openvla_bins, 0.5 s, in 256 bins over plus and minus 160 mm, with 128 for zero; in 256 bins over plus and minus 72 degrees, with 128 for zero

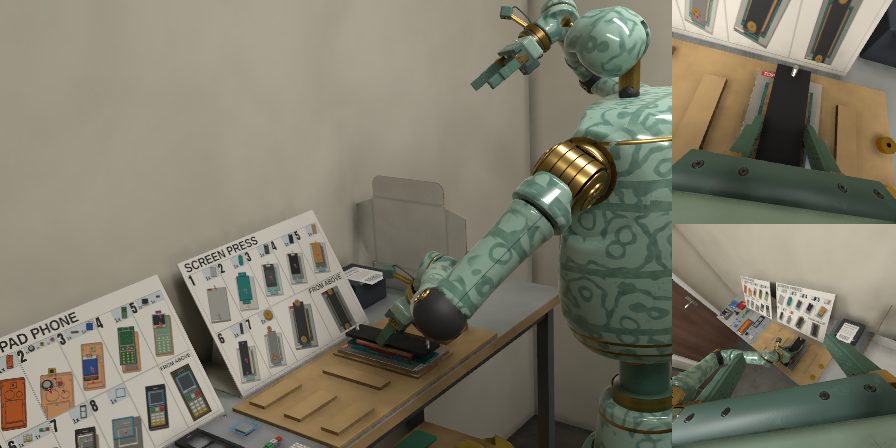R 315 -297 1893, -75 66 -2, -13 -12 98, 110. L 118 236 1919, -42 66 62, 63 -28 72, 56. Base. Camera 1705, -8 -95 -29

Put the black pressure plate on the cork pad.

128 128 128 128 128 128 255 128 120 125 128 128 128 152 128 128 128
